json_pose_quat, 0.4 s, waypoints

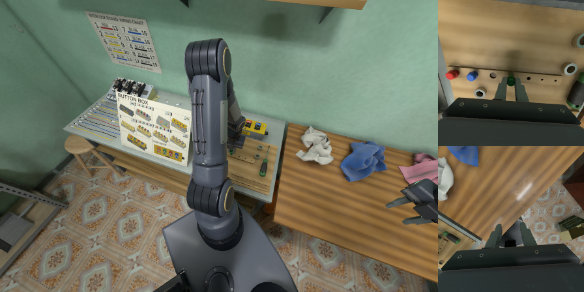R 524 -117 1036, 0 0 -100, -8 -100 0, 39. L 295 423 832, 0 0 -100, 64 -77 0, 16. Base. Head 60 55. Camera 10 64 1532, 29 49 -82, 86 -50 0
{"right": {"position": [0.524, -0.117, 1.036], "rotation": [0.001, -0.999, 0.038, 0.000], "gripper": 0.039}, "left": {"position": [0.295, 0.423, 0.832], "rotation": [0.001, 0.940, 0.340, -0.001], "gripper": 0.016}, "base": [0.000, 0.000, 0.000], "head": [1.043, 0.964]}

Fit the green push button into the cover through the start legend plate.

{"right": {"position": [0.523, -0.118, 1.037]}, "left": {"position": [0.316, 0.443, 0.911], "gripper": 0.010}}
